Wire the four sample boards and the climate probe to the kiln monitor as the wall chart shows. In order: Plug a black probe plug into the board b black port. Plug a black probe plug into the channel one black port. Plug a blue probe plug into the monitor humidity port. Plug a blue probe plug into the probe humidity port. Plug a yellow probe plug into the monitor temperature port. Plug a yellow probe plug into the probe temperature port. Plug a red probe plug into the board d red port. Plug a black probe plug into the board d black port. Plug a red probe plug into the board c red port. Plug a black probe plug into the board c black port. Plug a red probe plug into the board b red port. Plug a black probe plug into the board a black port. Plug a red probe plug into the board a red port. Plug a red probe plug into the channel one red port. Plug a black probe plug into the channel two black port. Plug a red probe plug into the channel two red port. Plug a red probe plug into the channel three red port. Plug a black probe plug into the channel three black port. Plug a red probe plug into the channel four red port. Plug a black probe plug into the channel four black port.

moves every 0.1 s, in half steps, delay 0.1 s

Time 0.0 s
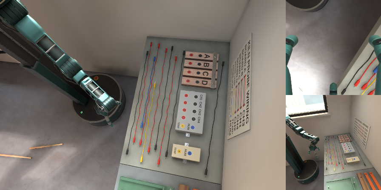C569 R405786331500600500595500468148t500416653i573542653m427542653e377707369

hold
B500500495
B500500481
B500500462
R497500498 B500500447
B500500438
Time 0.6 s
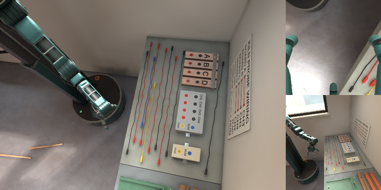C569 R399786325500600500592500461148t500416653i573542653m427542653e374707366

B500500436
B500500441
B500500452
B500500467
B500500485
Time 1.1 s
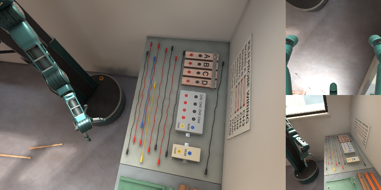C569 R377786309500600500582500443148t500416653i573542653m427542653e361708354

R504500501 B505500500
B513500510
B523500516
B533501521
B543501527
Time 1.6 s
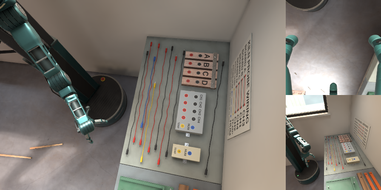C569 R384786306501600500583499444148t500416653i573542653m427542653e366707351

B550501530
R504502501 B557502534
B562502538
B566502540
B567503541
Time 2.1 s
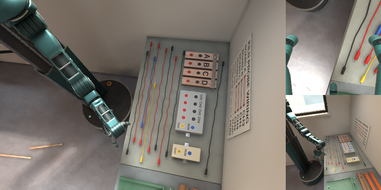C569 R423786300500600500589500455148t500416653i573542653m427542653e397707343

B568503542
B567503539
B564502537
R499498502 B560502536
B555502533
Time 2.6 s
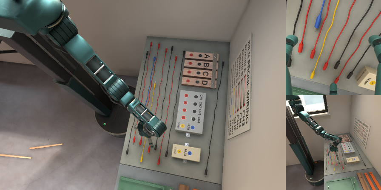C569 R471786299500600500595500469148t500416653i573542653m427542653e439707337

B548502529
B540501523
B530501517
R494496498 B520501512
R493496500 B510501506
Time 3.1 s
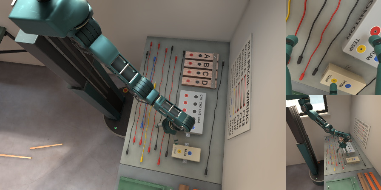C569 R501787302499600500598501478148t500416653i573542653m427542653e467707337

hold
hold
hold
hold
hold
